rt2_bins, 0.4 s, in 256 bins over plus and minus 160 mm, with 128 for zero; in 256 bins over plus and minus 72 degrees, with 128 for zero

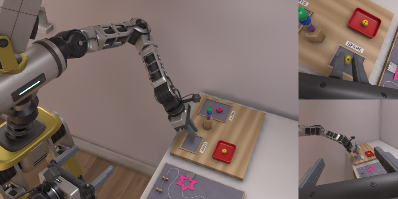R 398 -57 358, 0 100 -8, 100 1 5, 110. L 439 413 81, 49 25 -83, 45 -89 0, 18. Base. Camera 872 -443 1118, -44 59 -68, 80 60 0

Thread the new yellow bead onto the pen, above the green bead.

0 128 128 128 128 128 128 0 123 173 193 128 128 140 223 128 128 128
